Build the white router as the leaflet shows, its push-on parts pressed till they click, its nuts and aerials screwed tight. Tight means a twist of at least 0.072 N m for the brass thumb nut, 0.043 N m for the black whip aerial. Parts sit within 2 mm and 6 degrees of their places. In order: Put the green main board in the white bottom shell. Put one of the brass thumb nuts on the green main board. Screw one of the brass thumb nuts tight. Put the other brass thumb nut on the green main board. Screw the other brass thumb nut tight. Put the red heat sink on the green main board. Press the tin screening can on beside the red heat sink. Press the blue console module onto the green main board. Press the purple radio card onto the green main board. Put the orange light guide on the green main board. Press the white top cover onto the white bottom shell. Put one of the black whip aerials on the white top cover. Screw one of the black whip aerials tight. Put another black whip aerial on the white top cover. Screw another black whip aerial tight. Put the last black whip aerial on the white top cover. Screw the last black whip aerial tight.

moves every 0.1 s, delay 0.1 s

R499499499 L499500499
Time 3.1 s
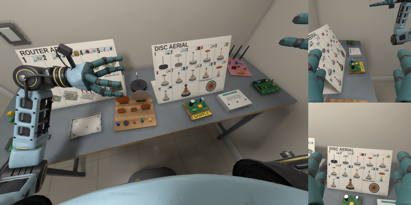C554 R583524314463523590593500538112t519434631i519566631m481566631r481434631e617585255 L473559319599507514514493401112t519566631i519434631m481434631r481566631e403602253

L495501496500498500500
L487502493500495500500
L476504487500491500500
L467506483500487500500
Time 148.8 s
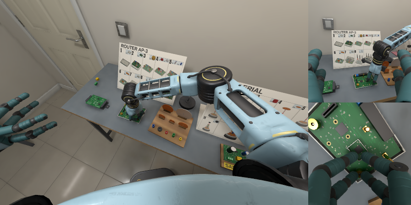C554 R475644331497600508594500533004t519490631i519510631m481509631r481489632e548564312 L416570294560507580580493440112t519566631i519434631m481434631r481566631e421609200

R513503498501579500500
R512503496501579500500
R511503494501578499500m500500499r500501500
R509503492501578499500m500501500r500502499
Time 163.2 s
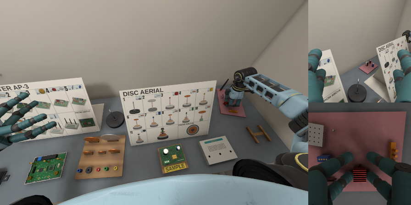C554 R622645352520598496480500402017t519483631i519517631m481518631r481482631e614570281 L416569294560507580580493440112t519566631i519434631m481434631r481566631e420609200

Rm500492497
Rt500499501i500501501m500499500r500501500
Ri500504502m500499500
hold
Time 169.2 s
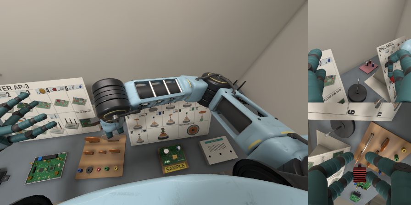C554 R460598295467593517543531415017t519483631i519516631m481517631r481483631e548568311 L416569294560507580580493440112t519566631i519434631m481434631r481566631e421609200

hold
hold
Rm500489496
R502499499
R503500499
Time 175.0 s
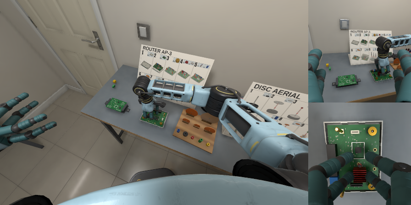C554 R499641330520598493463500407017t519483631i519516631m481517631r481484631e560580308 L416569293560507580580493440112t519566631i519434631m481434631r481566631e421609200

hold
Rm500486495
hold
R501501500500499500500
R500503501
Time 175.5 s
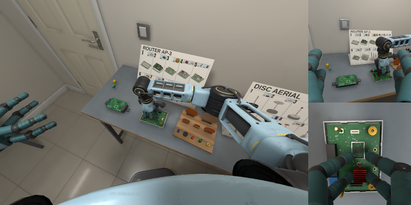C554 R499641330519598493464500407017t519483631i519516631m481517631r481484631e560580308 L416569293560507580580493440112t519566631i519434631m481434631r481566631e421609200

R500504502
R499505502500499500500
R500505501m500485495r500513495
R500505500
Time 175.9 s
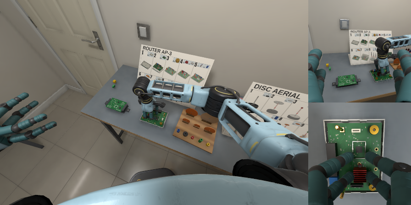C554 R499642330520598493465500406017t519483631i519516631m481517631r481484631e559580308 L416569293560507580580493440112t519566631i519434631m481434631r481566631e421609200

R501505500
R501505500
hold
R501502499t500495500i500505500m500490496r500509496
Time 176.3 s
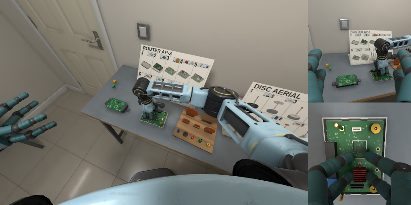C554 R499644331520598493465500406016t519484631i519516631m481517631r481484631e559581308 L416569293560507580580493440112t519566631i519434631m481434631r481566631e421609200

Rt500494501r500508497
Rt500493501m500491496r500507497
Rm500492497r500507497
R501499500t500495501m500494497r500507497
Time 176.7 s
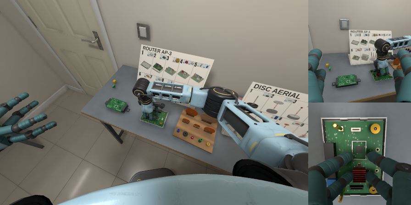C554 R499644331520598493465501406024t519480631i519521631m481516630r481482631e559581308 L416569294560507580580493440112t519566631i519434631m481434631r481566631e421609200

R501493500r500507497
R501487500m500495497r500506497
R502487500m500496498r500505498
R502490499t500501499m500496498
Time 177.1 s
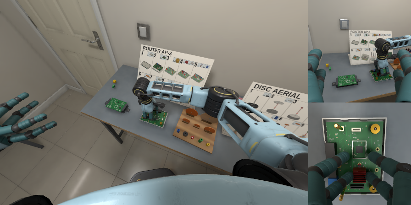C554 R499642330520598493465500406028t519476632i519521631m481517630r481482630e560580308 L416569293560507580580493440112t519566631i519434631m481434631r481566631e421609200

Rt500502500m500497499r500504499
Rt500503500m500498499r500503499
R502499499t500502500
Rt500506500i500495500m500500501r500500501
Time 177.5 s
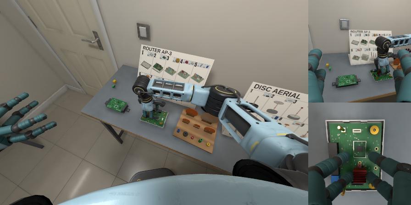C554 R499640331520598493465500406026t519479632i519521631m481518630r481482630e560579308 L416569293560507580580493440112t519566631i519434631m481434631r481566631e421609200

Rt500506500m500502501r500498501
Rt500506500i500495500m500502501r500498501
Rt500506500i500495500
Rt500506500i500495500
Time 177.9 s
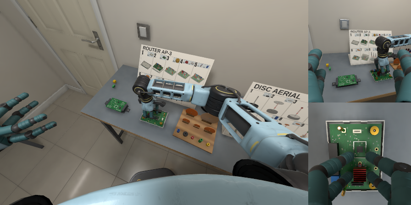C554 R499640330520598493465500406014t519486631i519516631m481519631r481481631e560579308 L416569293560507580580493440112t519566631i519434631m481434631r481566631e421609200

Rt500506500i500495500m500501500r500499500
Rt500506500i500495500
Rt500506499i500495500
Ri500495500
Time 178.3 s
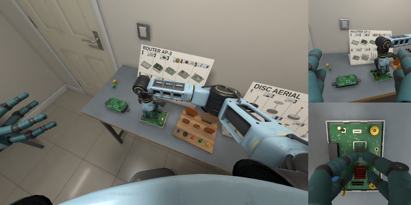C554 R499640330520598493465500406001t519493631i519510631m481520631r481480631e560579308 L416569293560507580580493440112t519566631i519434631m481434631r481566631e421609200

Rt500503500i500495500
Rt500502500i500497499m500498500r500502500
Rt500505498i500493496m500492498r500508498
Rt500501499i500496499m500496500r500505500
Rm500496501r500504501
